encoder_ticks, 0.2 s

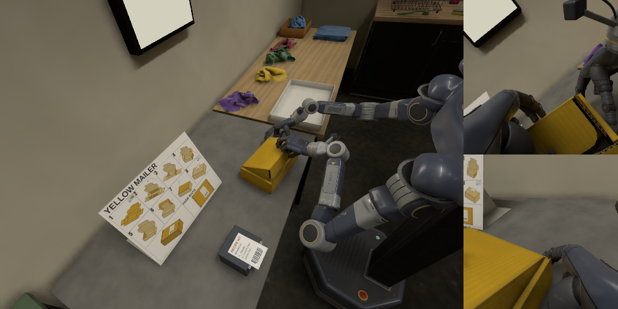R joints 39 54 -71 80 71 -51 31, 579 -43 55, -14 64 -75, 98 17 -4, 96, tips 15 -12 123, 24 106 124, 7 107 125, -10 40 66, -22 39 59. L joints 33 43 -85 120 -16 -85 61, 498 50 126, 52 -2 -85, -85 4 -52, 51, tips 15 -14 124, 23 -80 125, 6 -80 126, -10 -40 67, -22 -39 59. Torso joints 507. Base. Camera 258 709 834, 44 -53 -72, -82 -57 -8
2489,2664,1240,2957,2861,1466,2399,96,15,-12,123,24,106,124,7,107,125,-10,40,66,-22,39,59,2420,2535,1078,3412,1871,1085,2739,51,15,-14,124,23,-80,125,6,-80,126,-10,-40,67,-22,-39,59,507,0,0,2048

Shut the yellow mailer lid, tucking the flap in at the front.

2490,2664,1239,2958,2861,1466,2399,96,15,-13,123,24,105,124,7,107,125,-10,40,66,-22,40,59,2427,2520,1070,3409,1877,1087,2739,47,15,-17,124,23,-79,125,6,-79,126,-10,-40,68,-21,-39,60,507,0,0,2048
